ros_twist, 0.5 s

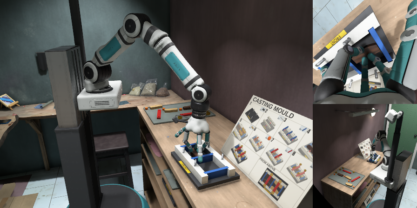R 507 -353 61, -10 -3 -99, 96 26 -10, 17, tips 0 -16 147, 112 -37 129, 9 13 147, -10 14 147, -113 -36 130. Base. Camera 295 -1234 584, 6 94 -33, 100 -7 -3

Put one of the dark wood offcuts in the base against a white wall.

twist: {linear: {x: -0.011, y: -0.014, z: -0.002}, angular: {x: -0.05, y: 0.16, z: 0.00}}
gripper: {position: 0.000}
thumb: {thumb_x: 0.000, thumb_y: 0.022, thumb_z: -0.013}
index: {index_x: -0.007, index_y: 0.003, index_z: 0.009}
middle: {middle_x: -0.013, middle_y: -0.019, middle_z: -0.013}
ring: {ring_x: 0.011, ring_y: -0.018, ring_z: -0.013}
little: {little_x: 0.012, little_y: 0.003, little_z: 0.009}
cmd_vel: {linear: {x: 0.000, y: 0.000}, angular: {z: 0.000}}
